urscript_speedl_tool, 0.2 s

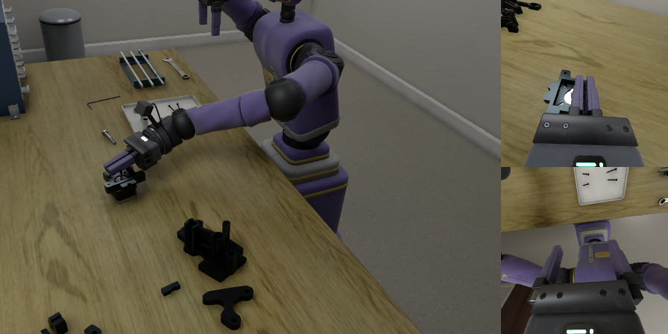R -72 366 1099, 0 100 0, -43 0 90, 68. L -236 555 776, -71 21 -67, -69 0 72, 4. Camera 621, 4 57 82, 100 -6 0

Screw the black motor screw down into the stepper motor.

speedl(in_tool([0.000, 0.000, 0.000, 0.00, 0.00, 0.00]), a=5) # right
rq_move(0) # right
speedl(in_tool([-0.008, 0.005, -0.004, 0.00, 0.00, 0.00]), a=5) # left
rq_move(255) # left
